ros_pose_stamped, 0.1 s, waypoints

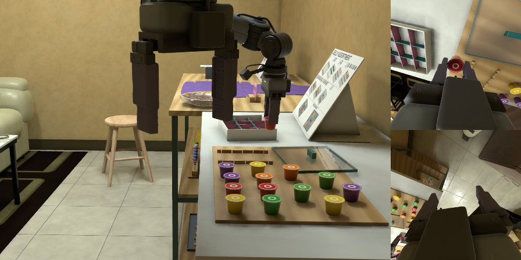R 578 -214 278, 0 0 -100, 0 -100 0, 94. L 65 458 100, -9 6 -99, 85 -52 -11, 39. Base. Camera 1000 -517 389, -78 58 -24, 60 80 1
right_pose: {position: {x: 0.5779, y: -0.2135, z: 0.2784}, orientation: {x: -1.000, y: 0.000, z: 0.000, w: 0.000}}
right_gripper: {position: 0.0940}
left_pose: {position: {x: 0.0650, y: 0.4577, z: 0.1001}, orientation: {x: -0.872, y: -0.487, z: 0.027, w: 0.048}}
left_gripper: {position: 0.0391}
base: {forward: 0.0000, left: 0.0000, turn_left: 0.000}

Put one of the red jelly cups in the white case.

right_pose: {position: {x: 0.5786, y: -0.2141, z: 0.2788}, orientation: {x: -1.000, y: 0.000, z: 0.000, w: 0.000}}
left_pose: {position: {x: 0.0221, y: 0.4922, z: 0.1007}, orientation: {x: -0.874, y: -0.485, z: 0.021, w: 0.038}}
left_gripper: {position: 0.0378}
base: {forward: -0.0002, left: -0.0001, turn_left: 0.000}
